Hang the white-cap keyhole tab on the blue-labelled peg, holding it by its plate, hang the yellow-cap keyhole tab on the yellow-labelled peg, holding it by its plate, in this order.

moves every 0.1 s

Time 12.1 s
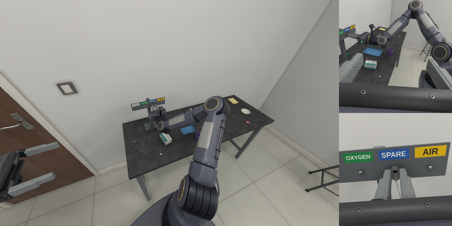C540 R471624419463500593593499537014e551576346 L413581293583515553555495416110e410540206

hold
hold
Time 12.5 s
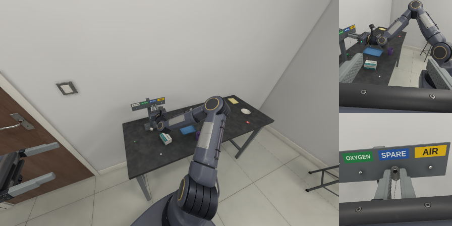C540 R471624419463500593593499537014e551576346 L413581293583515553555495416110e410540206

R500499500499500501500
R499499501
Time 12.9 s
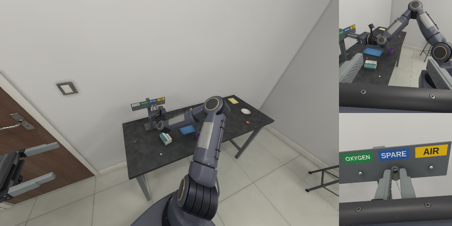C540 R470625419463500593593501537014e551576346 L413581293583515553555495416110e410540206

R499499502
R499499502
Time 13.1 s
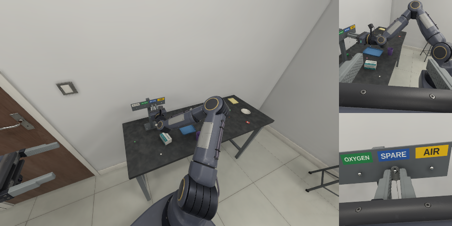C540 R470625420463500593593501537014e551576347 L413581293583515553555495416110e410540206

R499499502
hold
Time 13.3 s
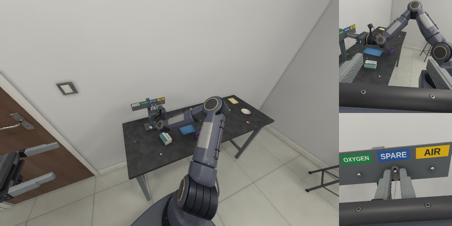C540 R470625421463500593593501537014e550577347 L413581293583515553555495416110e410540206

hold
hold
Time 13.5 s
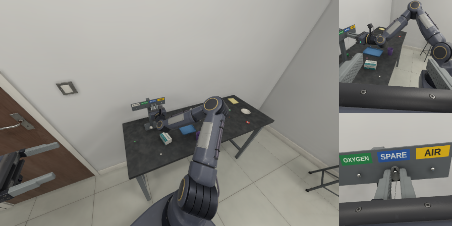C540 R470625421463500593593501537014e550577347 L413581293583515553555495416110e410540206

hold
hold
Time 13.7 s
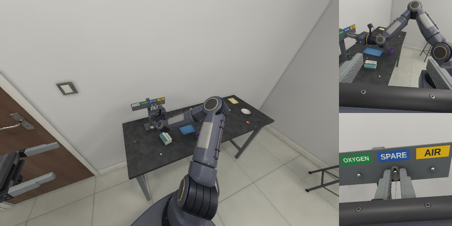C540 R470625421463500593593501537014e550577347 L413581293583515553555495416110e410540206

hold
hold
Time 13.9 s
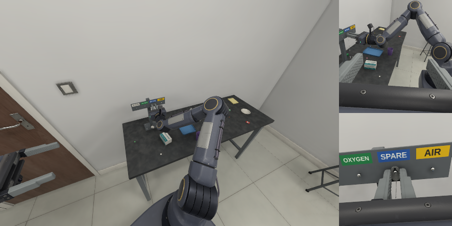C540 R470625421463500593593501537014e550577347 L413581293583515553555495416110e410540206

hold
hold
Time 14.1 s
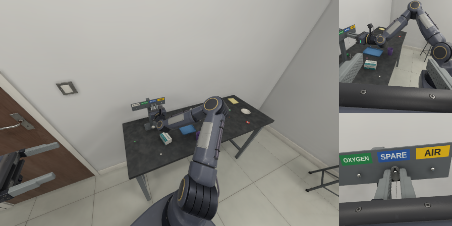C540 R470625421463500593593501537014e550577347 L413581293583515553555495416110e410540206

hold
hold
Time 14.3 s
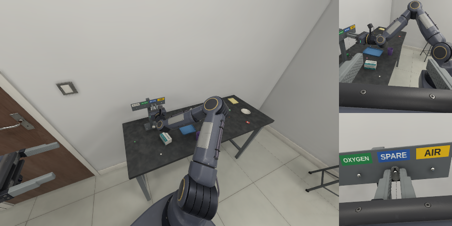C540 R470625421463500593593501537014e550577347 L413581293583515553555495416110e410540206

hold
hold
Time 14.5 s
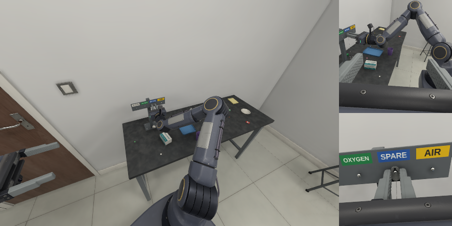C540 R470625421463500593593501537014e550577347 L413581293583515553555495416110e410540206

hold
hold
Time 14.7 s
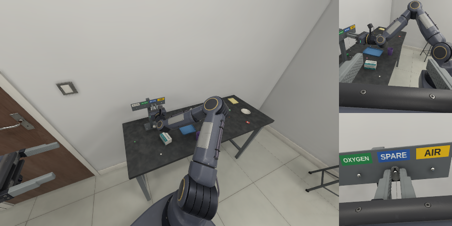C540 R470625421463500593593501537014e550577347 L413581293583515553555495416110e410540206

hold
hold
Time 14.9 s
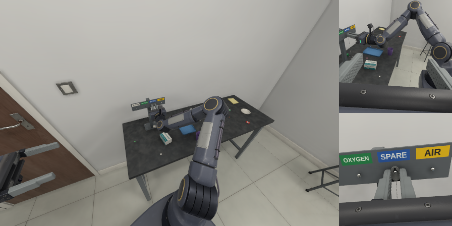C540 R470625421463500593593501537014e550577347 L413581293583515553555495416110e410540206

hold
hold
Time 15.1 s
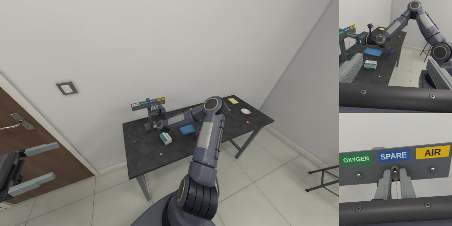C540 R470625421463500593593501537014e550577347 L413581293583515553555495416110e410540206

hold
hold
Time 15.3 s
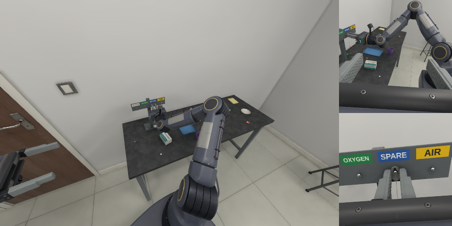C540 R470625421463500593593501537014e550577347 L413581293583515553555495416110e410540206

hold
hold
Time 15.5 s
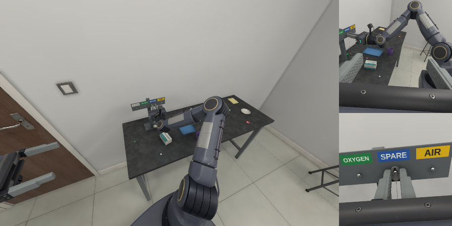C540 R470625421463500593593501537014e550577347 L413581293583515553555495416110e410540206

hold
hold
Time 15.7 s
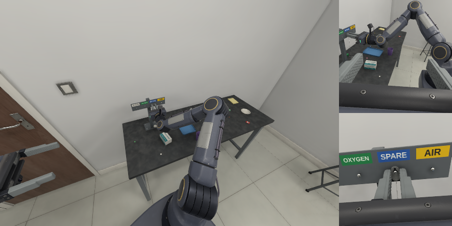C540 R470625421463500593593501537014e550577347 L413581293583515553555495416110e410540206

hold
hold
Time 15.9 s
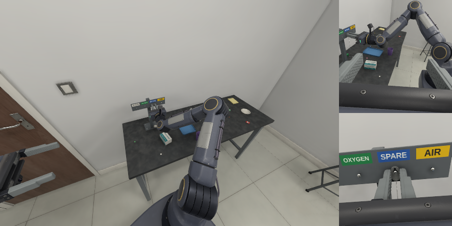C540 R470625421463500593593501537014e550577347 L413581293583515553555495416110e410540206

hold
R501500499
